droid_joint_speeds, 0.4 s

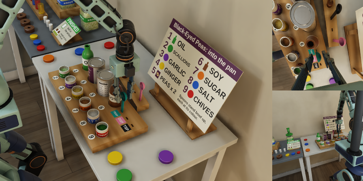R joints 7 29 -12 108 9 44 -113, 481 -133 119, 1 0 -100, 100 -1 1, 38. Torso joints 352. Base. Camera 21 -940 951, 41 64 -65, 86 -50 5

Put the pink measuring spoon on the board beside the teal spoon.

[-0.04, -0.07, -0.05, -0.02, 0.00, 0.09, 0.00, 0.72, 0.001, 0.000, 0.000, 0.000]
